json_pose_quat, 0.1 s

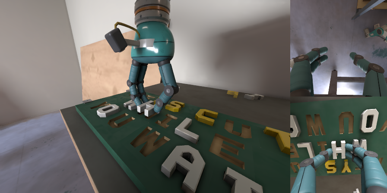R 377 89 42, 0 0 -100, 42 91 0, 29, tips 0 -23 145, 12 23 146, -12 23 147. L 252 637 152, 0 0 -100, -43 -90 0, 56, tips 0 37 145, 12 -35 147, -12 -36 146. Base. Camera 183 32 131, 88 32 -34, 34 -94 0
{"right": {"position": [0.377, 0.089, 0.042], "rotation": [0.002, -0.213, -0.977, -0.001], "gripper": 0.029, "thumb": [0.000, -0.023, 0.145], "index": [0.012, 0.023, 0.146], "middle": [-0.012, 0.023, 0.147]}, "left": {"position": [0.252, 0.637, 0.152], "rotation": [0.002, -0.975, 0.221, -0.001], "gripper": 0.056, "thumb": [0.000, 0.037, 0.145], "index": [0.012, -0.035, 0.147], "middle": [-0.012, -0.036, 0.146]}, "base": [0.000, 0.000, 0.000]}

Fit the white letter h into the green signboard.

{"right": {"position": [0.377, 0.089, 0.035], "gripper": 0.014, "thumb": [0.000, -0.009, 0.140], "index": [0.012, 0.014, 0.144], "middle": [-0.012, 0.013, 0.144]}, "left": {"position": [0.252, 0.637, 0.153], "index": [0.012, -0.036, 0.147]}}
